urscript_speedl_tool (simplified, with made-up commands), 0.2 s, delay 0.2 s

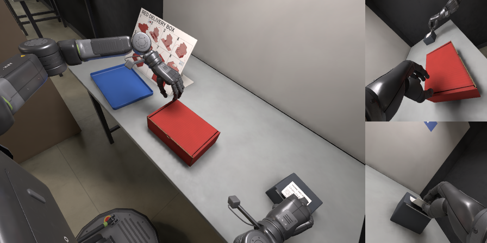R 392 528 134, 63 68 36, 59 -73 34, 0, tips 15 44 122, 20 54 125, 4 55 124, -12 51 121, -27 53 109. L 4 496 526, 18 98 -10, -86 21 46, 29, tips 15 -24 124, 21 -69 125, 4 -69 125, -13 -70 121, -28 -72 110. Base. Camera 635, 9 78 62, 99 -11 0

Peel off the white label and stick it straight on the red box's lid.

right: speedl(in_tool([0.010, 0.084, -0.100, -0.29, 0.00, 0.00]), a=5)
right: rq_move(255)
right: set_thumb([0.000, 0.000, 0.000])
right: set_index([0.000, 0.000, 0.000])
right: set_middle([0.000, 0.000, 0.000])
right: set_ring([0.002, -0.009, -0.002])
right: set_little([0.000, 0.000, 0.000])
left: speedl(in_tool([-0.002, 0.000, 0.001, 0.00, 0.00, 0.00]), a=5)
left: rq_move(176)
left: set_thumb([0.000, 0.000, 0.000])
left: set_index([0.000, 0.000, 0.000])
left: set_middle([0.000, 0.000, 0.000])
left: set_ring([0.000, 0.000, 0.000])
left: set_little([0.000, 0.000, 0.000])
set_base([0.000, 0.000, 0.00])
